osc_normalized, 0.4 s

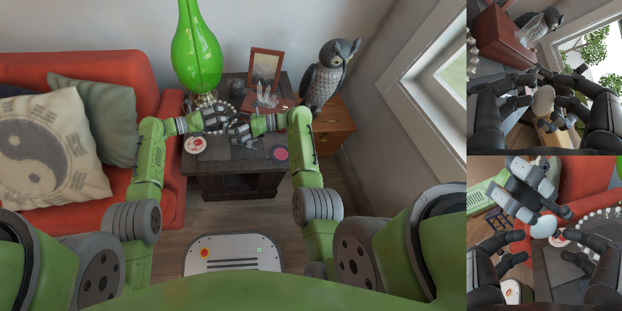R 532 -2 668, 9 96 -26, 92 -18 -35, 48, tips 18 -32 131, 18 32 131, -18 32 131, -18 -32 131. L 561 -2 699, 30 -94 -14, -37 -25 89, 22, tips 18 20 129, 18 -18 128, -18 -24 130, -18 23 130. Camera 100 -3 1204, 51 -3 -86, -5 -100 0

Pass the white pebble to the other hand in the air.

[0.009, 0.025, 0.004, -0.009, -0.010, 0.007, 0.23, 0.000, 0.000, 0.000, 0.000, 0.000, 0.000, 0.000, 0.000, 0.000, 0.000, 0.000, 0.000, 0.000, 0.000, 0.000, 0.000, 0.000, 0.000, 0.65, 0.000, 0.000, 0.000, 0.000, 0.000, 0.000, 0.000, 0.000, 0.000, 0.000, 0.000, 0.000]
